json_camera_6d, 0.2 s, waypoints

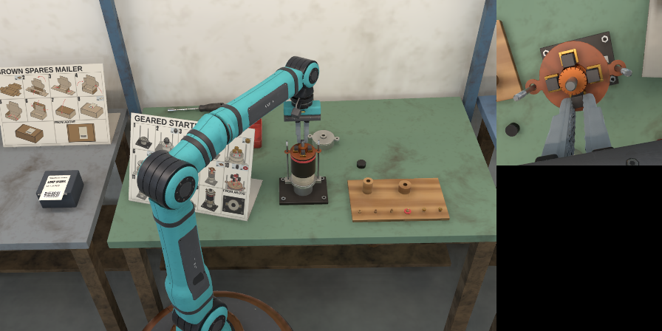R 170 -86 1802, 6 84 54, -100 2 7, 11. Base. Camera 1391, -7 -73 -68
{"arm": {"position": [0.170, -0.086, 1.802], "rotation": [-0.049, 0.547, -0.836, -0.997, 0.024, 0.075], "gripper": 0.011}, "base": [0.000, 0.000, 0.000]}

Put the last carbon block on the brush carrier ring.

{"arm": {"position": [0.171, -0.081, 1.805], "rotation": [-0.049, 0.547, -0.835, -0.997, 0.025, 0.075], "gripper": 0.000}, "base": [0.000, 0.000, 0.000]}
